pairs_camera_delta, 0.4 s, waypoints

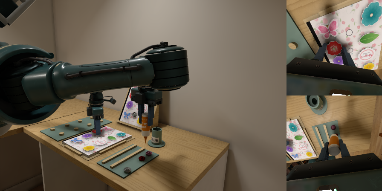R 10 95 778, -2 97 23, 78 16 -61, 30. L -221 165 1007, -2 98 22, 34 21 -92, 47. Base. Camera 419, 2 -97 -23

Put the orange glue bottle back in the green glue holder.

R: position x=-1 y=+0 z=+1 rotation rx=+0.2 ry=+0.0 rz=-0.4 grip=-5 | L: position x=+0 y=+5 z=+1 rotation rx=+0.0 ry=+0.0 rz=-0.1 grip=-3 | base forward=+0 left=+0 turn_left=+0.0
